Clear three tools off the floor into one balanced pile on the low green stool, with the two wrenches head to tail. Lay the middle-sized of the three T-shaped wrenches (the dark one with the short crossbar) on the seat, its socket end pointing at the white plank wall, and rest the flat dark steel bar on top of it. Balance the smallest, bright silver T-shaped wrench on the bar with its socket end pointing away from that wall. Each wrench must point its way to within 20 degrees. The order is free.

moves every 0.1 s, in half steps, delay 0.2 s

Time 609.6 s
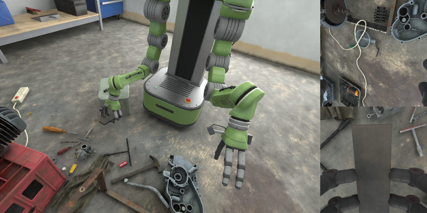C544 R439684407479593470411495546034t518475630i518525630m482525630r482475630e497629487 L570620306493585447524553581126t518574647i518426647m482426647r482574647e582611401

R442412536501502511500
R438420543506502510500
R435426552508504508500
R440436564509504507500
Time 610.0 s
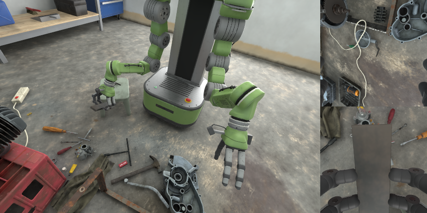C544 R428664414468588466413487548034t518475630i518525630m482525630r482475630e499628490 L570620306493585447524553581126t518574647i518426647m482426647r482574647e582611401

R445442576510504507500
R454454589512504508500
R466462597512504508500
R481474603513504504500e513504514 Le500498500
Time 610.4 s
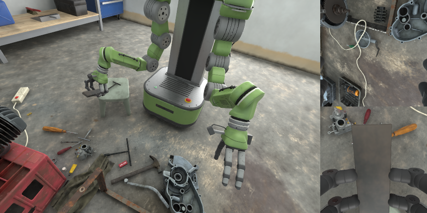C544 R415651429463589472415480549034t518475630i518525630m482525630r482475630e495626488 L570620306493585447524553581126t518574647i518426647m482426647r482574647e582611401

R495482607514504502500
R511494607517504492500
R522504604518502482500
R534516599516502473500
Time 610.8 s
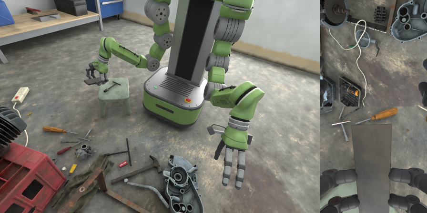C544 R413647455462591483417474548034t518475630i518525630m482525630r482475630e499626492 L570620306493585447524553581126t518574647i518426647m482426647r482574647e582611401

R542528593515502469500
R547546582511500468500
R547562569507500469500
R536572550503500474500
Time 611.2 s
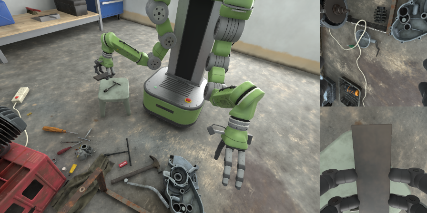C544 R420652473478597491413485547034t518475630i518525630m482525630r482475630e501624493 L570620306493585447524553581126t518574647i518426647m482426647r482574647e582611401

R525572530502500480500
R513562514501500488500
R505546505
R502522501
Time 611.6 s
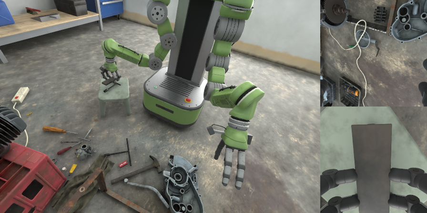C544 R428667482496600493412500547034t518475630i518525630m482525630r482475630e504624493 L570620306493585447524553581126t518574647i518426647m482426647r482574647e582611401

R500504500
hold
hold
hold
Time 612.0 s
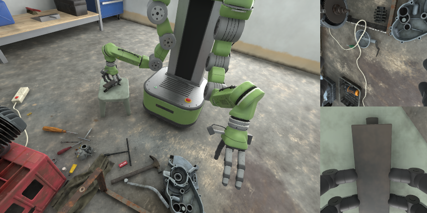C544 R428672482497600493412500547034t518475630i518525630m482525630r482475630e505626493 L570620306493585447524553581126t518574647i518426647m482426647r482574647e582611401

hold
hold
R502498501
hold
R500496500
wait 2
R500504500
R500510500
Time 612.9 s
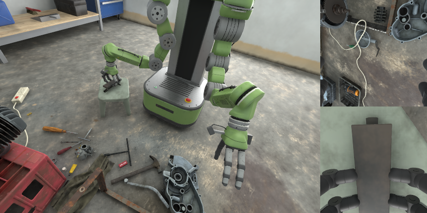C544 R428673482497600493412500547034t518475630i518525630m482525630r482475630e505626493 L570620306493585447524553581126t518574647i518426647m482426647r482574647e582611401

R499512502499498498500
R499510502t500511494m500482493r500519491
R502506501500500500500
R502504501
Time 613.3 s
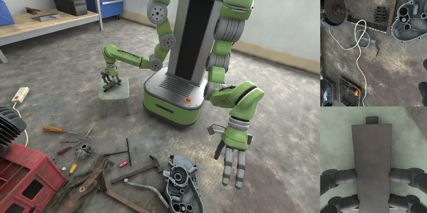C544 R428675482497600493411501546034t518475630i518525630m482525630r482475630e505626493 L570620306493585447524553581126t518574647i518426647m482426647r482574647e582611401

hold
R500498500
hold
hold
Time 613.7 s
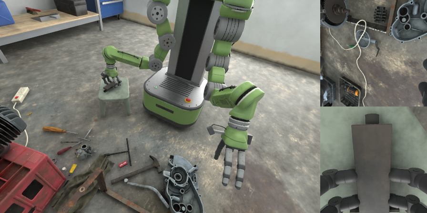C544 R428677482498600493411501546034t518475630i518525630m482525630r482475630e505627493 L570620306493585447524553581126t518574647i518426647m482426647r482574647e582611401

R500498500t500508496i500486495m500486495r500515494
Rt500503499i500495499m500495499r500505499
Rt500499500i500500501m500500501r500500501
Rt500499500i500501500m500501500r500499500
Rt500498499i500502499m500502499r500499499
Rt500498499i500502499m500502499r500499499
Rt500495501i500505500m500506500r500495500
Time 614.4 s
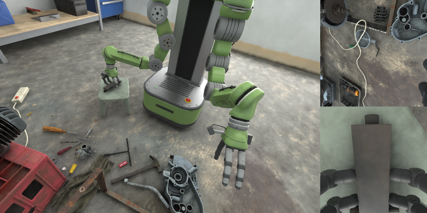C544 R428677482497600493411501546039t518472631i518527631m482527631r482472631e505627493 L570620306493585447524553581126t518574647i518426647m482426647r482574647e582611401

Rt500494503i500507502m500507502r500493502
Rr500494502
Ri500503502m500503502r500497502
hold
hold
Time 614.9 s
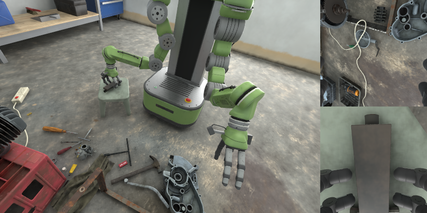C544 R428677482497600493411501546050t518467633i518533632m482533632r482467632e505627493 L570620306493585447524553581126t518574647i518426647m482426647r482574647e582611401

Rt500501500
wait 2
R500476500t500506498i500494498m500494498r500506498
R498450499t500512498i500489498m500489498r500511498
R488430492499498504500t500511498i500489498m500488498r500512498
R472426480500498508500t500507499i500494499m500494499r500506499
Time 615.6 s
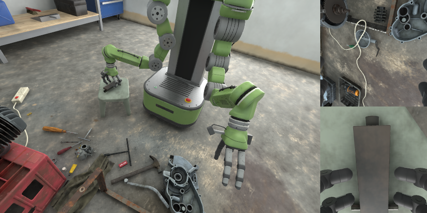C544 R428673482497600493411501546046t518469632i518531632m482532632r482468632e505626493 L570620306493585447524553581126t518574647i518426647m482426647r482574647e582611401

R451440461498496514500t500502499i500499499r500501499
R433460444497494518500t500504498i500494497m500494497r500506497
R428480430496492520500t500499500i500498500m500497500r500503500
R433490423494492521500t500499499i500496499m500495498r500504499
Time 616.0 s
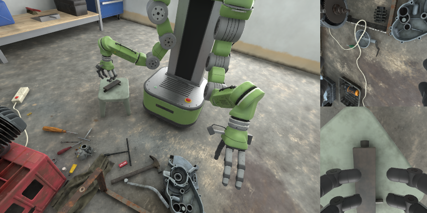C544 R420660476490599492410494544029t518479631i518523630m482523631r482476631e499623492 L570620306493585447524553581126t518574647i518426647m482426647r482574647e582611401

R440496419492492523500t500506497i500487495m500487494r500513495e465514484 Le500498500
R445502414492492521500t500501499i500498499m500497499r500503499
R453508408494492513500t500500502i500502502m500503502r500497502
R463512402495492505500t500497503i500507504m500508504
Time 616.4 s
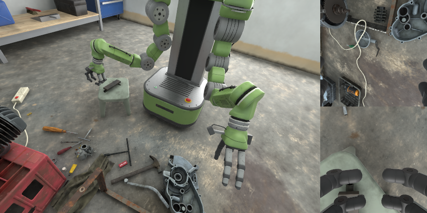C544 R404658456474596487410481539015t518483628i518513627m482513627r482487627e488625488 L570620306493585447524552582126t518574647i518426647m482426647r482574647e582611401

R478516400497490497500r500495502
R489520399498490493500
R501528401500490492500
R511532401502492492500
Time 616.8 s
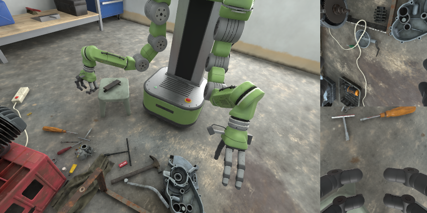C544 R398661437475596484408482533024t518480631i518520631m482520630r482480631e480624482 L570620306493585447524553581126t518574647i518426647m482426647r482574647e582611401

R521538412504492495500
R523542425503492497500
R522544446
R516540465501498498500
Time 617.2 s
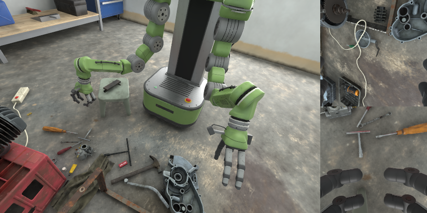C544 R401669417481597485405486527025t518480631i518520631m482520630r482480630e473621473 L570620306493585447524553581126t518574647i518426647m482426647r482574647e582611401

R509526484
hold
hold
hold
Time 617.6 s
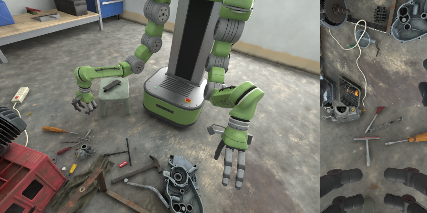C544 R403676411483598486404487526025t518480631i518520631m482520630r482480630e472620469 L570620306493585447524553581126t518574647i518426647m482426647r482574647e582611401

R499504502 L499502502
R499514502e500518500 L499514502e500516500
R500528500e500534500 L502530501e500532500
R500542500e500548500 L502544501e501546498
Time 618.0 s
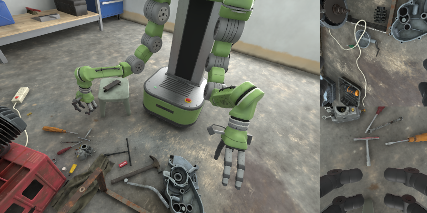C544 R403676411483597486404487526025t518480631i518520631m482520630r482480630e473621469 L569620306493585447524553581126t518574647i518426647m482426647r482574647e582611401

R500550500e500552500 L500550500e501552498
R500558500e500552500 L499556502e499554502
R500556500e500548500 L500554500e499552502
R500548500e500546500 L500548500e499548502
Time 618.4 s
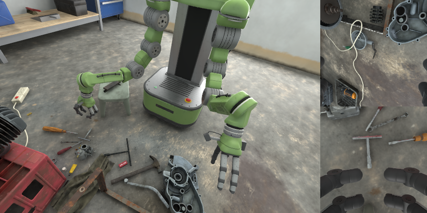C544 R403687411483597486404487526025t518480631i518520631m482520630r482480630e473630469 L570631306493585447524553582126t518574647i518426647m482426647r482574647e582620401

R502542501e500546500 L502542501e500544500
R500538500e500544500 L501540502e501544498
R500532500e500542500 L499532502e499540496
R500520500e500530500 L500518500e500526494
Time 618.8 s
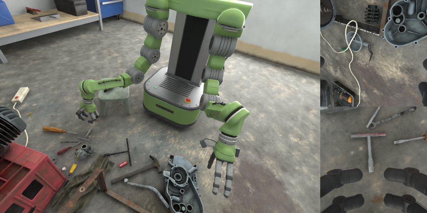C544 R403698411483597486404487526025t518480631i518520631m482520630r482480630e473640469 L570641306493585447524553581126t518574647i518426647m482426647r482574647e582631402

hold
R500498500
hold
hold
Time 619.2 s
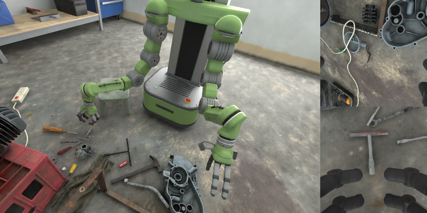C544 R403701411483597486404487526025t518480631i518520631m482520630r482480630e473647469 L570645306493585447524553581126t518574647i518426647m482426647r482574647e582636401

hold
R494518490505498495500
R489538480512498489500
R486550475513498485500
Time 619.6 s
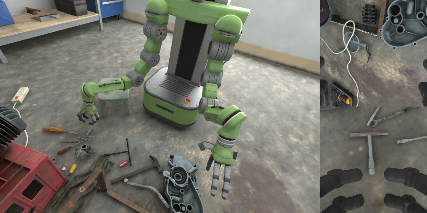C544 R403702411483598486404487525025t518480631i518520631m482520630r482480630e473646469 L570645306493585447524553581126t518574647i518426647m482426647r482574647e582636401

R488550478513498485500
R490548483512498487500
R493546488509498490500
R498542493504498493500
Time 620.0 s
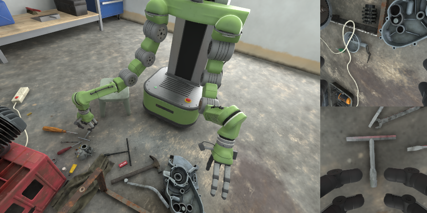C544 R400713406495600496403496523025t518480631i518520631m482520630r482480630e463640460 L570645306493585447524553581126t518574647i518426647m482426647r482574647e582636401

R499536498503498497500
R498532499501500498500
R500526500
R500520500
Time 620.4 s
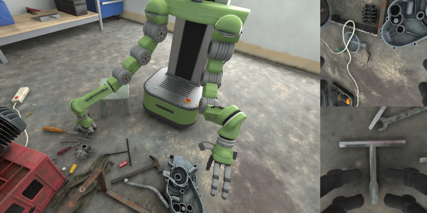C544 R400722405500600500402500521025t518480631i518520631m482520630r482480630e455632452 L570645306493585447524553581126t518574647i518426647m482426647r482574647e582636401

R500516500
R500508500
hold
hold
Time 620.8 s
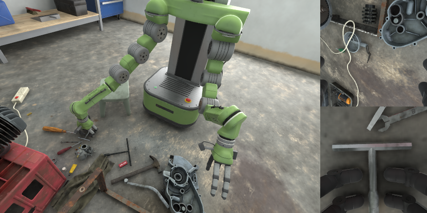C544 R400726405500600500402500522024t518480631i518520631m482520630r482480630e451628450 L570645306493585447524553581126t518574647i518426647m482426647r482574647e582636401

Rt500504500i500497500m500497500r500503500
Rt500506500i500495500m500495500r500505500
hold
Ri500495500m500495500r500505500
Rt500502500i500495500m500495500r500505500
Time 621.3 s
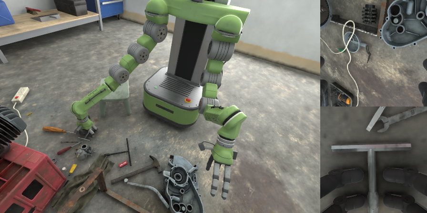C544 R400726404500600500402500522020t518483631i518518631m482519630r482482630e451628449 L570645306493585447524553581126t518574647i518426647m482426647r482574647e582636401

Rt500502500i500495500m500495500r500505500
Rt500503500i500495500m500495500r500505500
Rt500503500i500495500m500501500r500499500
Rt500504500i500495500m500501500r500499500
